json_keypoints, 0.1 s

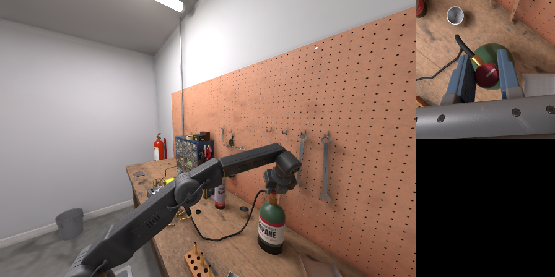R 603 -150 1154, 42 44 -79, 72 -69 0, 29. Camera 74 -425 1446, 58 80 -16, 81 -58 0
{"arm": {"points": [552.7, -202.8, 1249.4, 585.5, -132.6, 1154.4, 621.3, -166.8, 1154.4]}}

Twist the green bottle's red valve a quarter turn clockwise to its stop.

{"arm": {"points": [552.8, -203.0, 1249.2, 596.1, -143.0, 1154.2, 610.5, -156.8, 1154.2]}}
